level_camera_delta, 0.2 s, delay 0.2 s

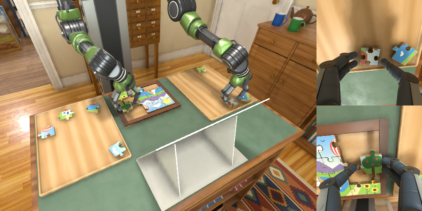R -131 542 598, -1 100 -1, -88 -1 -48, 55, tips 0 -37 145, 12 36 146, -12 36 146. L 363 546 651, -1 100 0, 96 1 28, 53, tips 0 36 145, 12 -35 147, -12 -35 147. Base. Camera 585, 1 68 74, 100 -2 0

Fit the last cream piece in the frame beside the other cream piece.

R501504500500500500485t500506499i500495499m500495499 L500505500500500500499t500500500i500500500m500500500 B500500500
